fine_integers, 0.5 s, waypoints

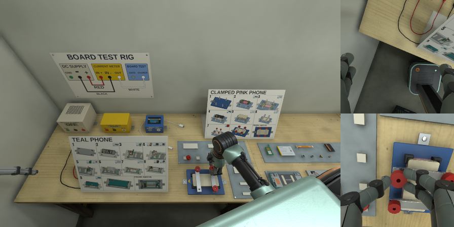R 350 -328 68, 0 0 -100, -98 19 0, 17, tips 0 -18 145, 12 17 146, -12 17 146. L 466 408 309, 17 0 -98, 0 -100 0, 126, tips 0 75 145, 12 -74 147, -12 -74 147. Base. Head -20 49. Camera 126 -26 833, 61 -22 -76, -34 -94 0
34954,-32799,6775,20017,-24194,-10,1748,0,-1762,14510,1152,1716,14630,-1152,1675,14642,46617,40801,30924,31281,-7,2754,12610,0,7514,14544,1152,-7408,14653,-1152,-7408,14653,0,0,0,-3474,8562

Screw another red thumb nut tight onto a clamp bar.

34968,-32789,6021,19991,-24231,-6,265,0,-637,14012,1151,819,14283,-1151,711,14333,46620,40786,30935,31271,-6,2752,12610,0,7515,14544,1152,-7410,14652,-1151,-7410,14652,-3,-16,2,-3452,8573
